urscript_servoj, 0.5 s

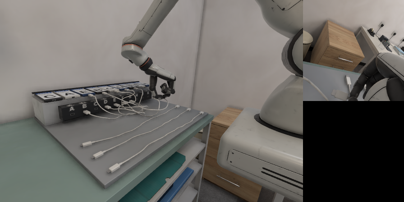R joints -6 34 103 -65 92 118, 539 -110 65, -5 -15 -99, -48 -86 16, 0, tips 24 56 154, 27 74 157, 9 61 99, -14 58 89, -30 57 80. Torso joints 507. Base. Camera 123 486 254, 62 -74 -27, -76 -65 5
servoj([-0.0978, 0.5854, 1.7914, -1.1407, 1.5998, 2.0648])
rq_move(255)
set_thumb([0.024, 0.056, 0.154])
set_index([0.027, 0.074, 0.157])
set_middle([0.009, 0.061, 0.099])
set_ring([-0.014, 0.058, 0.089])
set_little([-0.030, 0.057, 0.080])
set_torso([0.507])
set_base([0.000, 0.000, 0.0000])

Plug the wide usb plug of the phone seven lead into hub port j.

servoj([-0.1284, 0.5718, 1.8569, -1.2330, 1.3480, 2.0519])
set_thumb([0.025, 0.059, 0.153])
set_index([0.028, 0.070, 0.155])
set_middle([0.009, 0.062, 0.099])
set_base([0.000, 0.000, 0.0002])
